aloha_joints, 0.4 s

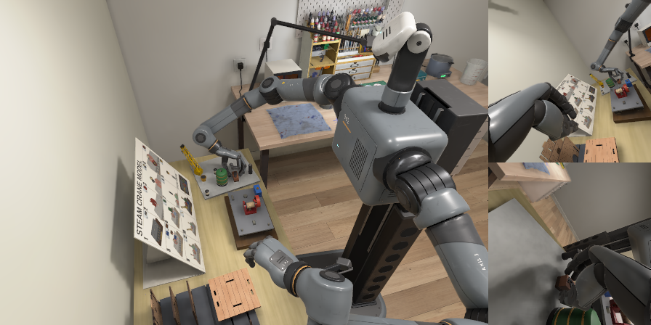R joints 51 58 -79 54 -61 102 -7, 453 -307 35, -10 43 -90, -99 2 12, 31, tips 17 23 124, 26 71 124, 6 70 125, -13 40 66. L joints -19 67 20 115 -61 58 126, 436 263 296, 20 -36 -91, -54 74 -41, 4, tips 17 -36 124, 24 -57 124, 6 -56 125, -13 -57 121. Torso joints 698. Base. Camera 525 620 948, -9 -73 -68, -99 13 -1
[-0.329, 1.176, 0.346, 2.007, -1.062, 1.016, 2.208, 0.04, 0.017, -0.036, 0.124, 0.024, -0.057, 0.124, 0.006, -0.056, 0.125, -0.013, -0.057, 0.121, 0.893, 1.017, -1.384, 0.936, -1.064, 1.783, -0.121, 0.32, 0.017, 0.023, 0.124, 0.026, 0.071, 0.124, 0.006, 0.070, 0.125, -0.013, 0.040, 0.066, 0.698, 0.000, 0.000, 0.000]

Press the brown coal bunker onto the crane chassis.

[-0.329, 1.176, 0.346, 2.007, -1.062, 1.016, 2.208, 0.04, 0.017, -0.036, 0.123, 0.024, -0.056, 0.124, 0.006, -0.057, 0.125, -0.014, -0.058, 0.121, 0.888, 1.013, -1.385, 0.931, -1.067, 1.779, -0.138, 0.22, 0.017, 0.028, 0.124, 0.026, 0.067, 0.124, 0.006, 0.064, 0.125, -0.013, 0.040, 0.067, 0.698, 0.000, 0.000, 0.000]
